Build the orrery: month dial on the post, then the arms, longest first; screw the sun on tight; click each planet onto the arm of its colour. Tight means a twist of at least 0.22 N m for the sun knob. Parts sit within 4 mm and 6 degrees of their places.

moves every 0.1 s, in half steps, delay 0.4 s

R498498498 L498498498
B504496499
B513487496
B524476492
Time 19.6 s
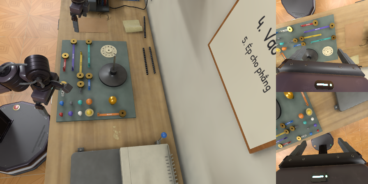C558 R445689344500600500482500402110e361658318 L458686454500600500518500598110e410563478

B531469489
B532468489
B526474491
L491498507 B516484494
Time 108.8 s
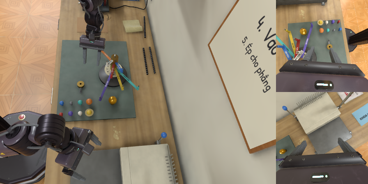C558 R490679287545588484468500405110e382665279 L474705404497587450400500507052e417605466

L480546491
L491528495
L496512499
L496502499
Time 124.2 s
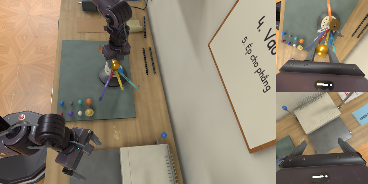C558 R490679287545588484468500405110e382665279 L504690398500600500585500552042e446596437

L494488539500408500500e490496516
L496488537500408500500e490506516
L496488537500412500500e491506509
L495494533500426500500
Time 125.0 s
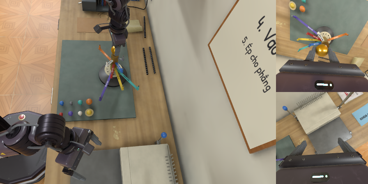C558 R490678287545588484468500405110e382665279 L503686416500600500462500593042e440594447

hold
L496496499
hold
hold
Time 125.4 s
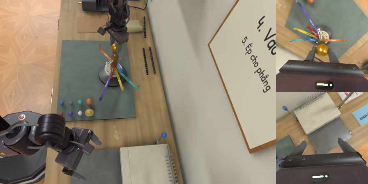C558 R490679287545588484468500405110e382665279 L503687420500600500438500578042e438596449

hold
L500498498
L499498496
hold
hold
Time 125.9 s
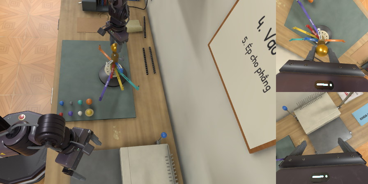C558 R490679287545588484468500405110e382665279 L503687420500600500437500578042e438596449

hold
L498508498
L498518498
L498518498
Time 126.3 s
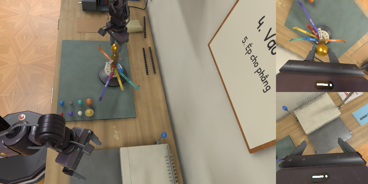C558 R490679287545588484468500405110e382664279 L503687420500600500437500578042e439596448

L498514498
hold
L498500500500500498500
hold
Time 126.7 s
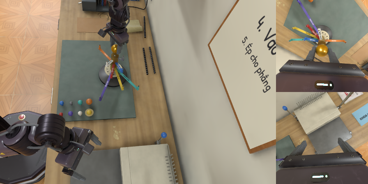C558 R490679287545588484468500405110e382665279 L503689420500600500437500578042e439597448

hold
L500500500500514498500
L500500500500534498500
L500500500500564498500
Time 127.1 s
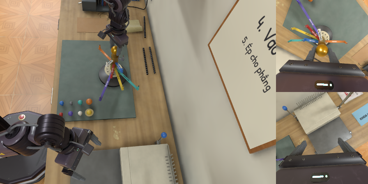C558 R490679286545588484468500405110e382664279 L503691420500600500437500578042e439598448

L500500500500590500500e509488491
L500500500500600500500
L500500500500604498500
L500500500500604500500e507484493
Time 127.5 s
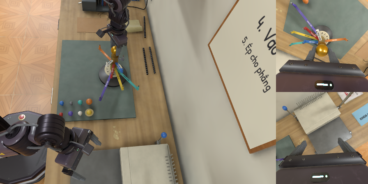C558 R490679287545588484468500405110e382664279 L503691420500600500453500588042e439598448

L500500500500604500500
L500500498498604500500
L500500498498604500500e507486491
L500500498498606500500
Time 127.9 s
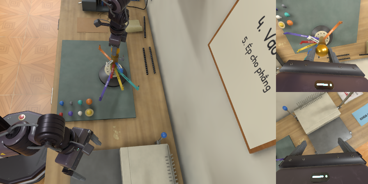C558 R490679287545588484468500405110e383665279 L503691420500600500527500596042e440595447

L498500498500606500500
L498500498500604500500e503500495
L498500498500604500500
L498500498500604500500e505502493
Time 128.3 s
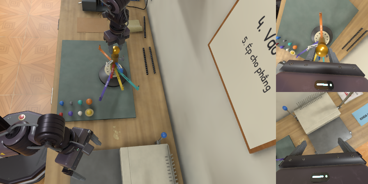C558 R490679287545588484468500405110e382665279 L503691420500600500587500549042e440591446

L498500498500604502500e505510495
L498500498500602502500
L496500499500604502500
L496498499502604500500e505498493
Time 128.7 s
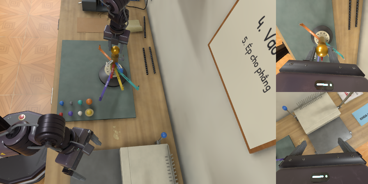C558 R490679287545588484468500405110e382665279 L504691420501600500596500472042e440590446

L496498499502602500500e505506493
L496498499500602500500
L496498499502604500500e508506489
L496498499502604500500
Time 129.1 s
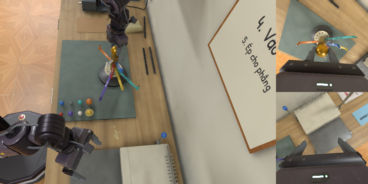C558 R490679287545588484468500405110e382665279 L504691420500600500547500412042e441590446

L496498501502602500500e507502491
L496498501502604500500
L496498501502602500500e507506491
L496498501502602500500
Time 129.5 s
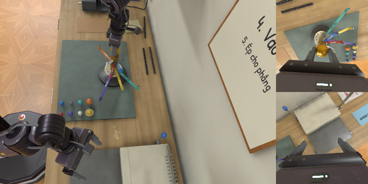C558 R490679287545588484468500405110e382665279 L504691420500600500471500404042e440590446

L496498501500604500500e507506491
L498498500500604500500
L498498500500594498500
L498498500500558498500
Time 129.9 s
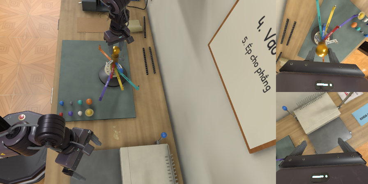C558 R490679286545588484468500405110e382665279 L504691420500600500412500453042e440590446

L498498500500520500500
hold
hold
L498498500502500500513
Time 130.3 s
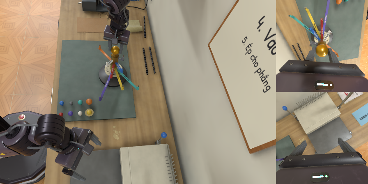C558 R490679286545588484468500405110e382665279 L503691420500600500403500523042e441589445

hold
hold
hold
hold
hold
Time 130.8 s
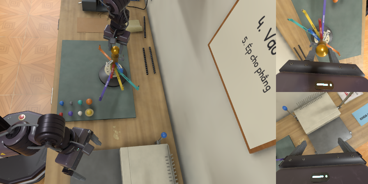C558 R490679287545588484468500405110e382665279 L503691420500600500404500527042e441589445

hold
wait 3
L496496499500498498500
L495498497500484498500
L495498497500464500500
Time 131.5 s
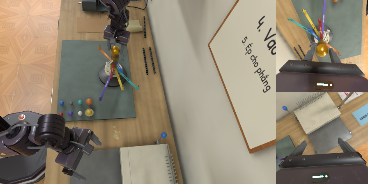C558 R490679287545588484468500405110e382665279 L504691420500600500404500527056e441589445

L498498498500434500500
L498498500500406500500
L496498501500394500500
L496498499500392500500
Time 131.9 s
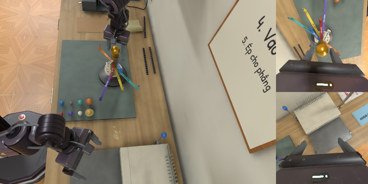C558 R490679287545588484468500405110e382665279 L503692420500600500403500522055e440589446

L497498496500392500500
L498498498500392500500
L496498499500392500500
L496498499502392500500e501510494
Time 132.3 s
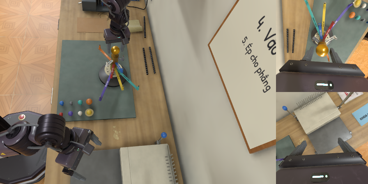C558 R490679287545588484468500405110e382665279 L503692420500600500409500459055e440592447

L498498498502392500500
L498498498500392500500
L496498499500392498500
L496498499502392498500e505502495
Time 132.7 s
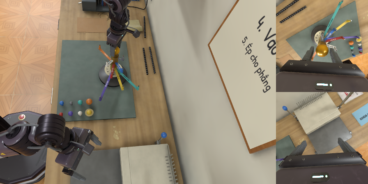C558 R490679287545588484468500405110e382665279 L503692420500600500469500405055e439596448

L496498499500392500500
L497496496500392500500e507500491
L496498499500392500500e509498493
L498496498500392500500
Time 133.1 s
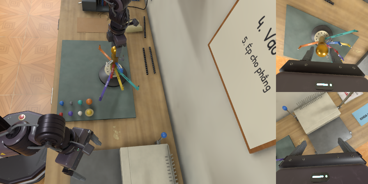C558 R490679287545588484468500405110e382665279 L504692420500600500549500413055e439599448

L498498498500392500500e503506493
L496500499500392500500e509502493
L498496498500390500500
L496496499500392500500e507498493
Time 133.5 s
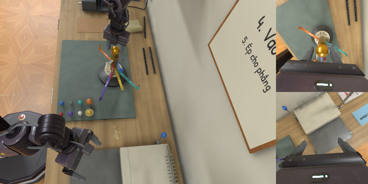C558 R490679287545588484468500405110e382665279 L503692420500600500598500478055e439598448

L496498499500392500500
L498496498500392500500e509498491
L496500499500392500500
L497498496500392498500e507506495
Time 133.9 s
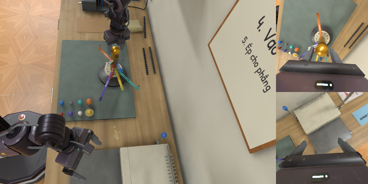C558 R490679287545588484468500405110e383666279 L504691420500600500582500558055e439600448

L496500499500390500500
L498496500500398500500
L496498501500438500500
L496498499500480500500
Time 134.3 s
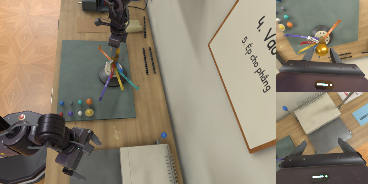C558 R490679287545588484468500405110e382664279 L504691420500600500513500599055e439599448

hold
L497496496500500500475
hold
hold
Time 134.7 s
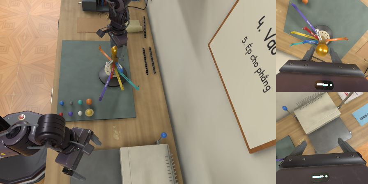C558 R490679287545588484468500405110e382665279 L504692420500600500447500585055e438601448

hold
hold
hold
L496498499500508500500
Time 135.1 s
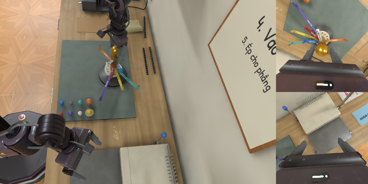C558 R490679287545588484468500405110e382665279 L503692420500600500445500584055e439601448

L496498499500546500500
L498498498500586500500e510476488
L496498499500602500500
L496498499500604498500
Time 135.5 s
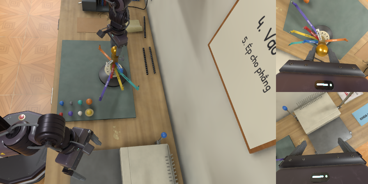C558 R490679287545588484468500405110e382665279 L503692420500600500445500584042e439601448

L496498499500606500500e507486491
L496498499500606500500
L496498499500606500500
L496498499500606500500e508484487
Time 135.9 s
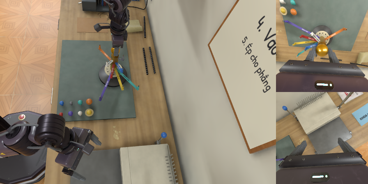C558 R490679287545588484468500405110e382665279 L503692420500600500497500600042e439598448

L496498499500606500500
L498498498500604500500
L498498498500606500500
L496498499500606500500
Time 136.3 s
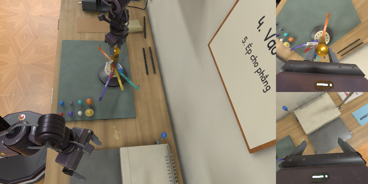C558 R490679287545588484468500405110e382665279 L503692420500600500570500571042e440595447

L498496498500604500500
L498496498500606500500e507500491
L498496498500606500500
L498496498500606500500e507504491
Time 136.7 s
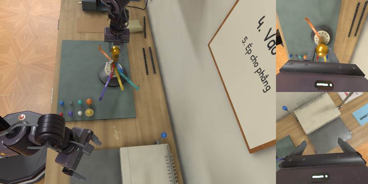C558 R490679287545588484468500405110e382665279 L503692420500600500600500498042e440591446

L498496498502604500500
L498496498500604500500e507504491
L498496498500606500500
L498496498500606498500e505504493
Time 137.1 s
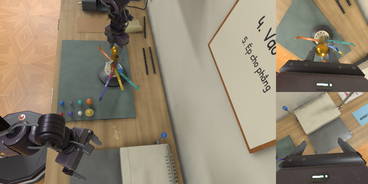C558 R490679287545588484468500405110e382665279 L503692420500600500567500426042e440590446

L498496498500606498500
L498496498500606498500e503504495
L498496498500606500500
L498496498500604500500e505502493
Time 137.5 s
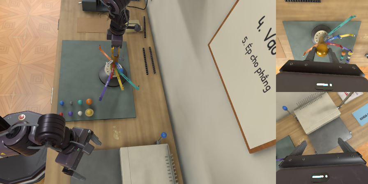C558 R490679287545588484468500405110e382665279 L503692420499600500493500400042e441590445

L498496498500604500500
L498496498500606500500
L498496498500606500500
L498496498500598500500
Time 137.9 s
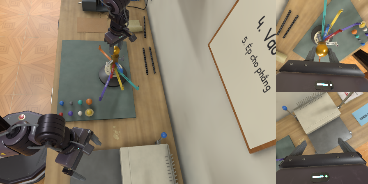C558 R490679287545588484468500405110e382665279 L503692420500600500423500437042e441590445

L498496498500560500500
L498496498500520500500
L496496499500504500500
hold
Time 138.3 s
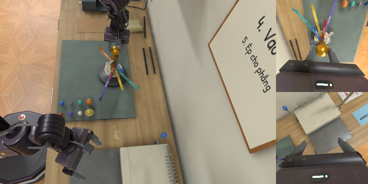C558 R490679287545588484468500405110e382665279 L503692420500600500401500512042e441588445

hold
hold
hold
hold
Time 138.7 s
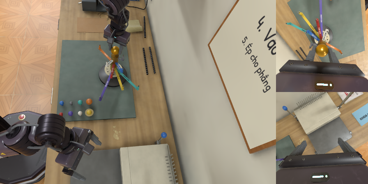C558 R490679287545588484468500405110e382665279 L503692420500600500408500538042e441587444

L496494499
hold
hold
L496494499500500500513
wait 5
L498500498500490500500
L498500498500476500500
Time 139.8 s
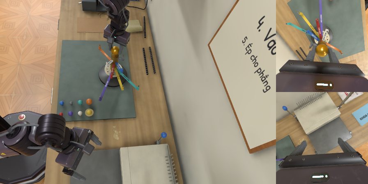C558 R490679287545588484468500405110e382665279 L503692420500600500408500538048e441587444

L496500499500450500500
L496498499500418500500
L498498498502398500500
L496498499502392500500
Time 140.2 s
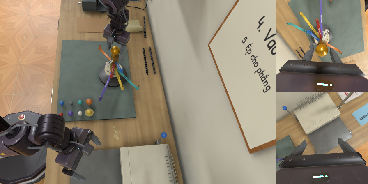C558 R490679287545588484468500405110e382665279 L503691420500600500407500536055e441587444

L496498499500392498500
L498498498500392498500
L498498498500392500500
L496498499500392500500
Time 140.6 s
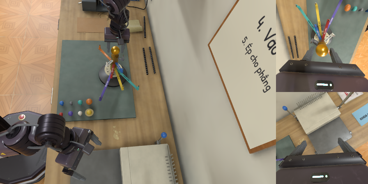C558 R490679287545588484468500405110e382665279 L503692420500600500402500480055e441590445

L496498499500392500500
L498498498500392500500
L498498498500392500500e505508493
L496498499502394500500
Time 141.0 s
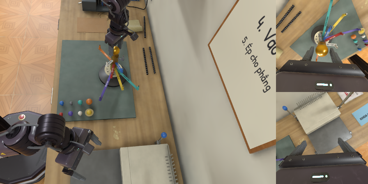C558 R490679287545588484468500405110e382665279 L503692420500600500449500414055e440594447

L496496499502392500500
L496498499500392500500
L498498498500392500500e505500491
L498498498500392500500
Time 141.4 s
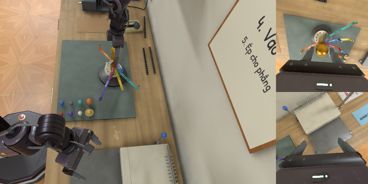C558 R490679287545588484468500405110e382665279 L503692420500600500530500405055e439597448

L498496498500392498500e507500495
L494498499500392500500
L498496498500392500500e503502493
L496498499500390500500e509496493
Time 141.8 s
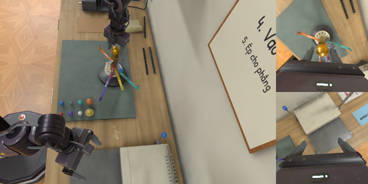C558 R490679287545588484468500405110e382664279 L503692420500600500591500458055e439599448

L497498496500392500500
L498498498500392500500e509500491
L496498501500392500500
L496496499500392500500e507500493
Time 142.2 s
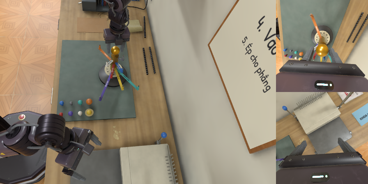C558 R490679287545588484468500405110e382665279 L503692420500600500592500539055e439599448

L494500499500392500500
L497496496500392500500e505502493
L496498499500416500500
L498496498500460500500
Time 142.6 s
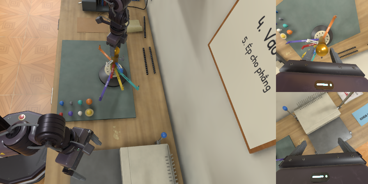C558 R490679287545588484468500405110e382664279 L504691420500600500533500594055e439599448

hold
hold
L498498498500502500475
hold
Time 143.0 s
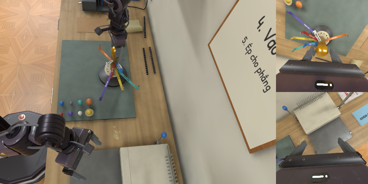C558 R490679287545588484468500405110e382665279 L503692420500600500459500591055e439599448

hold
hold
hold
L496498499
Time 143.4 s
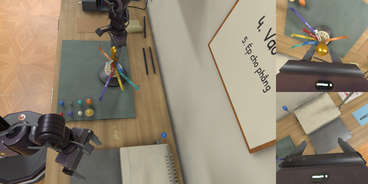C558 R490679287545588484468500405110e382665279 L503692420500600500456500590055e439599448

L496498499500524500500
L496498499500566500500
L496498499500594498500
L496498499500602498500
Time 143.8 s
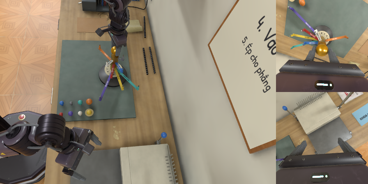C558 R490679287545588484468500405110e382665279 L503692420500600500456500590042e439599448

L496498499500604500500e511488490
L496498499500604500500
L496498499500604500500
L496498499500604500500e509484491
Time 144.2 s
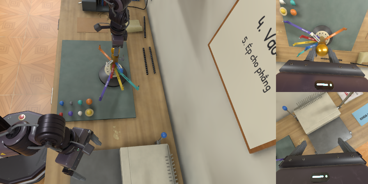C558 R490679287545588484468500405110e382665279 L503692420500600500498500600042e439599448

L496498499500604500500
L496498499500604500500
L496498499500604500500
L496498499500604500500e508484489
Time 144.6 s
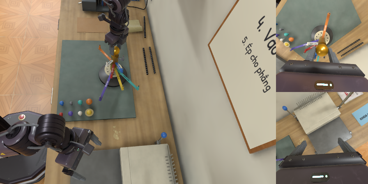C558 R490679287545588484468500405110e382665279 L503692420500600500570500571042e439596448

L496498499502604500500
L496498499502604500500e507498491
L496498499500602500500
L496496499500604500500e505502493
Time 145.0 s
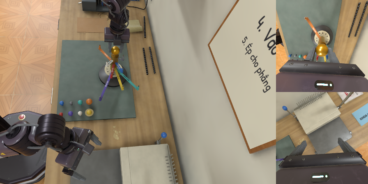C558 R490679287545588484468500405110e382665279 L503692420500600500600500499042e440593447

L496496499500604500500
L496496499500604500500e507502491
L496496499500604500500
L496496499500604500500e505502493
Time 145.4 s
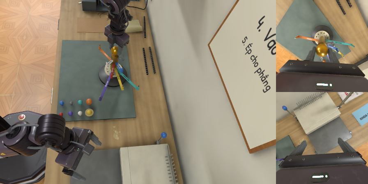C558 R490679287545588484468500405110e382665279 L503692420500600500570500428042e440591446

L496496499500604500500
L496496499500604500500e507506491
L496496499500604500500
L496496499500604500500e507502491
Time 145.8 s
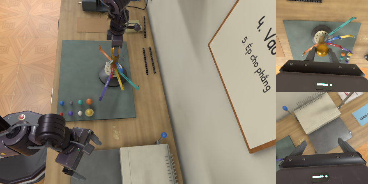C558 R490679287545588484468500405110e382665279 L503692420500600500497500400042e440590446

L496496499500604500500
L496496499500604500500e507506491
L496496499500604500500
L496496499500604500500
